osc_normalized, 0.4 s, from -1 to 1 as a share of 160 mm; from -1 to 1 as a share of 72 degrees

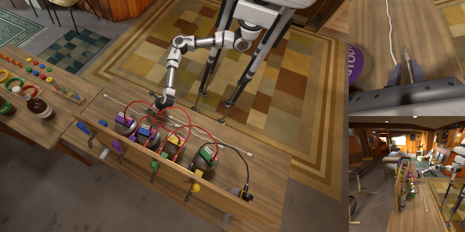R 697 -366 66, 0 -58 -82, -100 0 1, 28. Base. Camera 1187 5 1085, -44 -17 -88, -45 89 5

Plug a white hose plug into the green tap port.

[0.005, -0.158, -0.203, -0.001, 0.001, 0.027, 0.48, 0.000, 0.000, 0.000]
